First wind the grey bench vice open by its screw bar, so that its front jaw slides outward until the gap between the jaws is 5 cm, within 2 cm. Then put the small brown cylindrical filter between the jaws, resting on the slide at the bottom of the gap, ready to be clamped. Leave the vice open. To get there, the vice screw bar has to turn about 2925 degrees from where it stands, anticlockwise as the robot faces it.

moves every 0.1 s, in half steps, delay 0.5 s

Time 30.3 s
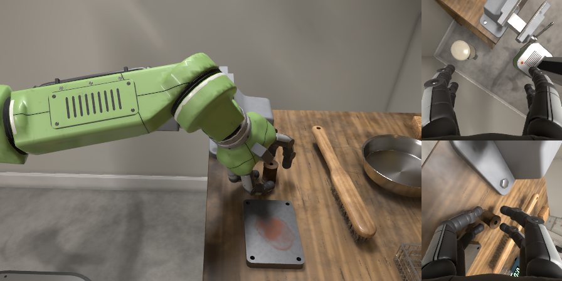C536 R527602368548579538561438549027t518478646i518522647m482521647r482478647e420552331 L490541457512598483417501445126t518574647i518426647m482426647r482574647e418512440

Rt500505500i500494500m500494500r500505500
Rt500505500i500494500m500494500r500505500
Rt500505500i500494500m500494500r500506500
Rt500505500i500495499r500506499
Rt500505500i500496499m500496499r500506499
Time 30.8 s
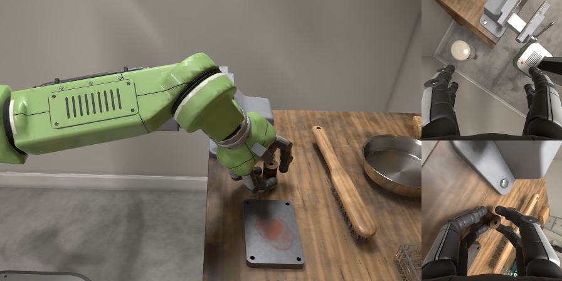C536 R527602368548579538561438549012t518485646i518513647m482513647r482486647e420552331 L490541457512598483417501445126t518574647i518426647m482426647r482574647e418512440

Rt500503499i500494498m500494498r500505498
Rt500507496i500487494m500487494r500511495
Rt500511494i500481491m500481491r500517492
Rt500512494i500481490m500481490r500518491
hold
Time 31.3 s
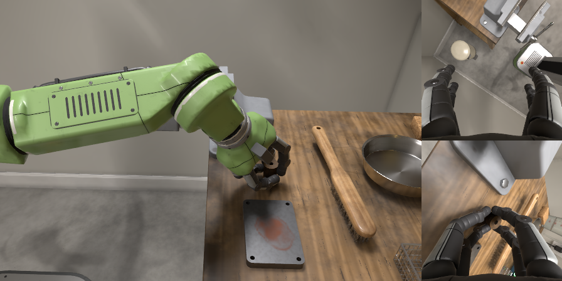C536 R526601368548579538561438549000t519492647i518507648m482507648r482491647e420552331 L490541457512598483417501445126t518574647i518426647m482426647r482574647e418512440

Ri500482491
hold
hold
R496482500
R495460501500494500500
R494432503499482502500
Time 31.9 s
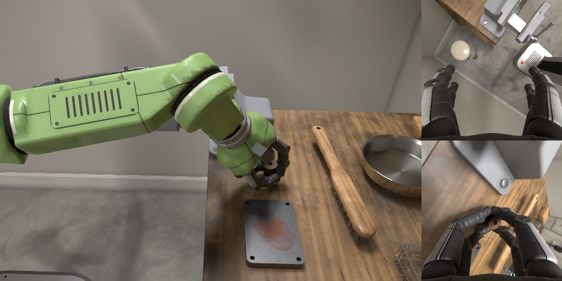C536 R527601368548579538561438549000t519494646i518505647m482504647r482493646e420552331 L490541457512598483417501445126t518574647i518426647m482426647r482574647e418512440

R493412505498472503500
R492400507498464503500
R489398512496462502500
R478404522496462502500
R465416537496460502500
R447442555496460502500
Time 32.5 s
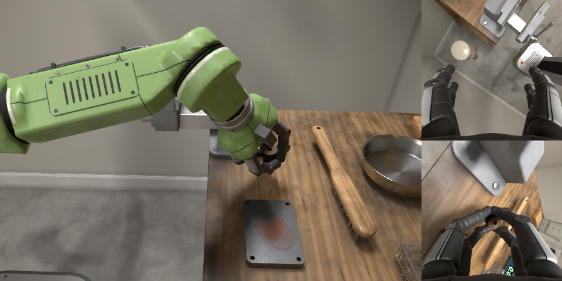C536 R526592369544579542557439555000t519494646i518505647m482504647r482493646e421550331 L490541457512598483417501445126t518574647i518426647m482426647r482574647e418512440

R435470569496460502500
R428490576496460502500
R428498576498462503500
R432500574496462502500
R436502567496464502500
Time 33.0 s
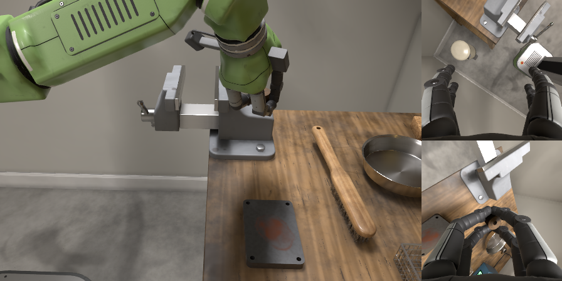C536 R520568376527582551536442573000t519494646i518505647m482504647r482493646e428537331 L490541457512598483417501445126t518574647i518426647m482426647r482574647e418512440

R448500553499476502500
R463498536500486500500
R478498518
hold
hold
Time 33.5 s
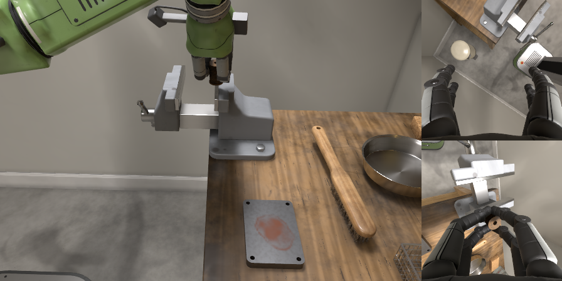C536 R501566396507584554510446584000t519494646i518505647m482504647r482493646e426535339 L490541457512598483417501445126t518574647i518426647m482426647r482574647e418512440

hold
hold
hold
R497506498
R498516496500498500500
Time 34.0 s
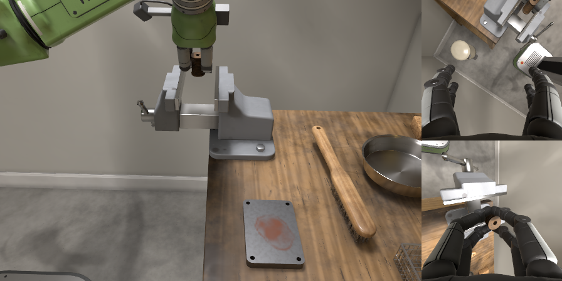C536 R495566403502584554502446584000t519494646i518505647m482504647r482493646e424535342 L490541457512598483417501445126t518574647i518426647m482426647r482574647e418512440

R499532497
R499544497
R497556498
R498560496
R497552498
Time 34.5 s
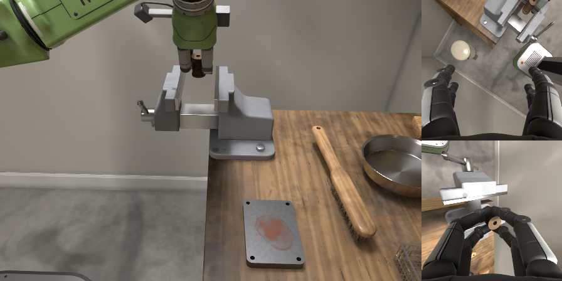C536 R495568403502584554502446584000t519494646i518505647m482504647r482493646e424535342 L490541457512598483417501445126t518574647i518426647m482426647r482574647e418512440

R497540498
R497524498
R498512496
hold
hold
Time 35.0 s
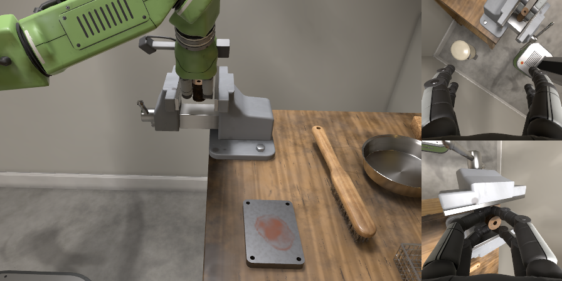C536 R495581403501584554502446584000t519494646i518505647m482504647r482493646e423540342 L490541457512598483417501445126t518574647i518426647m482426647r482574647e418512440

R498498499
hold
Ri500483491m500483491r500517492
Rt499506497i500489494m500490494r500511495
Rt499497499i500502498m500502498r500500498
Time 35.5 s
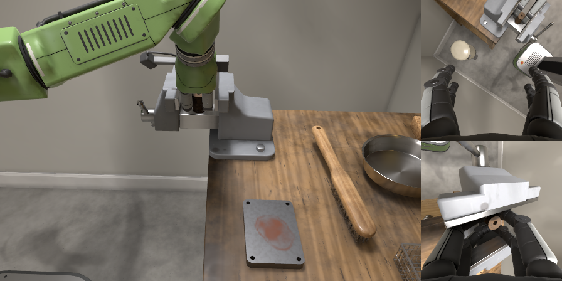C536 R495586403502584554502446584000t519494646i518505647m482504647r482493646e422543342 L490541457512598483417501445126t518574647i518426647m482426647r482574647e418512440

Rt500491501i500510500m500510500r500492500
Ri500511500m500511500r500491500
Rt500492501i500511501r500490501
Ri500505501r500494501
Rt500499499r500498500
R497498498497500501500t499500500
R498500499486500501500t500501500i500499500r500501500
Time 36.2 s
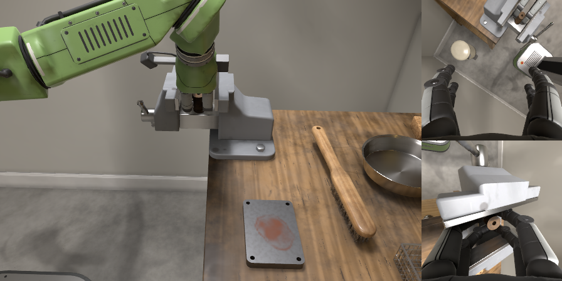C536 R495586403502584554502446584004t519489646i518509646m482509646r482490646e422543342 L490541457512598483417501445126t518574647i518426647m482426647r482574647e418512440

R498502503469500501500
R497504505462500501500
R497504505461500500500
R499502506461500500500
R498502508462500501500t500497500i500503500m500503500r500497500
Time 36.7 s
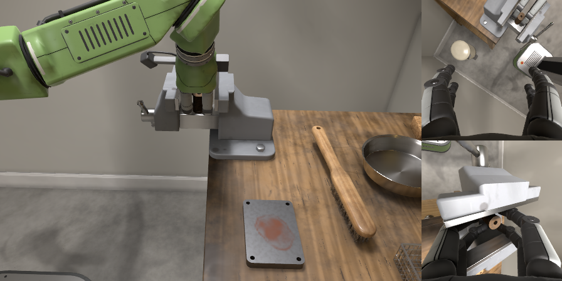C536 R495586403501585552502448585017t518484646i518517647m482516646r482483646e422543342 L490541457512598483417501445126t518574647i518426647m482426647r482574647e418512440

R497504510463500500500t500491500i500509500m500508500r500491500
R498504508463500500500t500490500i500510500m500509500r500490500
R497500505477500500500
R497494501
R496484495
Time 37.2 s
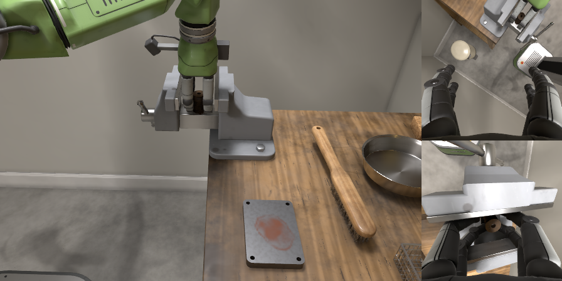C536 R495588404500598520502480598015t519484646i518516647m482516646r482484646e427534352 L490542457512598483417501445126t518574647i518426647m482426647r482574647e418512440

R496466495501500498500
R497444498e503482502 Le503498502
R497426498t500497500i500503500m500503500r500497500e502472501
R493416492503500495500t500492500i500508500m500509500r500492500e497478494
R489418482508500491500t500486500i500514500m500514500r500487500
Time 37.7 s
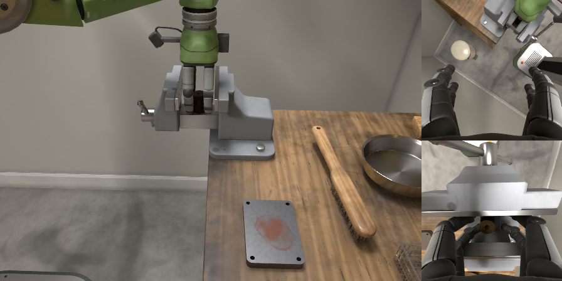C536 R495588405499600500502500600036t519474646i518526647m482525646r482474647e431526362 L490542457512598482417501445126t518574647i518426647m482426647r482574647e418512440

R480440467513500482500t500486500i500514500m500515500r500486500
R475460456518500473500
R469474450520500470500
R469476450522500469500m500502500
R471480451522500469500
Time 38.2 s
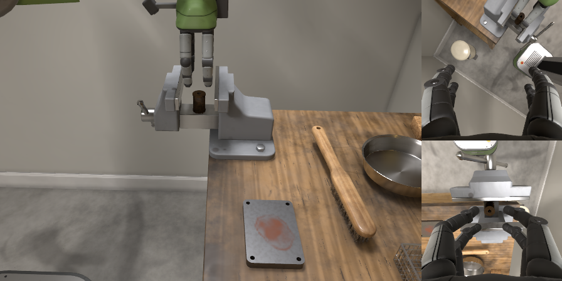C536 R495571404503600502502498600045t519469646i518530647m482530647r482469647e430522361 L490542457512598482417500445126t518574647i518426647m482426647r482574647e418512440

R472480452520500470500
R473480455519500472500
R474482457519500472500
R479486465515500478500
R484490475511500485500
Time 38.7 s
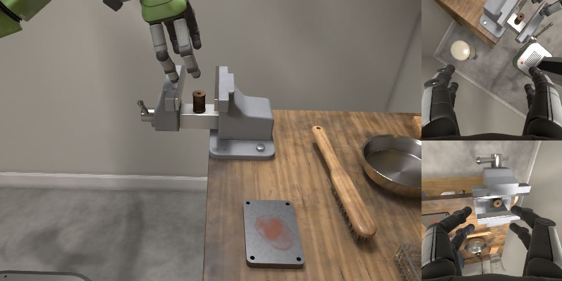C536 R489561393528594519499480598069t519457646i518542647m482543647r482458647e414535348 L490541457512598482417501445126t518574647i518426647m482426647r482574647e418512440

R492494486505500491500
hold
hold
hold
hold
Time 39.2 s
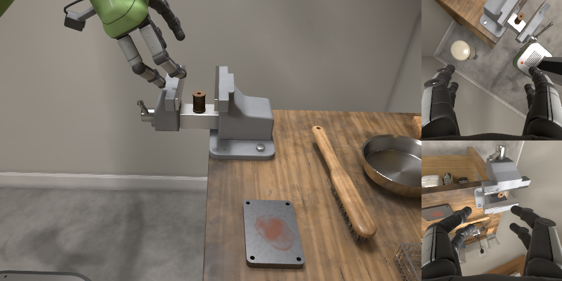C536 R483556383549581533493466594069t519457646i518542647m482543647r482458647e396549335 L490541457512598482417501445126t518574647i518426647m482426647r482574647e418512440

hold
hold
hold
hold
hold
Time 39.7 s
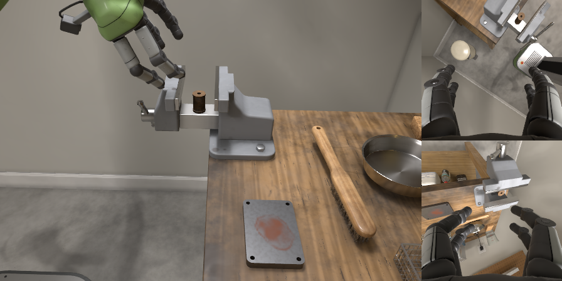C536 R483556383551579534492465593069t519457646i518542647m482543647r482458647e394550333 L490542457512598483417501445126t518574647i518426647m482426647r482574647e418512440

hold
hold
hold
hold
hold
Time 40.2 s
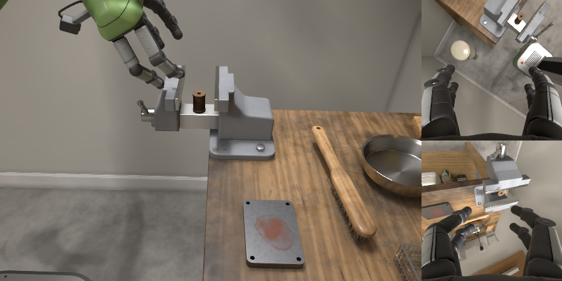C536 R483556383551579534492465593069t519457646i518542647m482543647r482458647e394550333 L490541457512598483417501445126t518574647i518426647m482426647r482574647e418512440

hold
hold
hold
hold
hold
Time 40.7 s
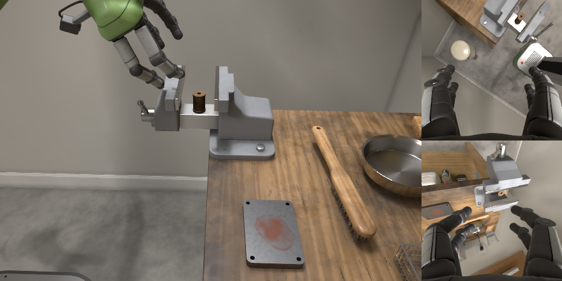C536 R483556383551579534492465593069t519457646i518542647m482543647r482458647e394550333 L490541457512598483417501445126t518574647i518426647m482426647r482574647e418512440

done
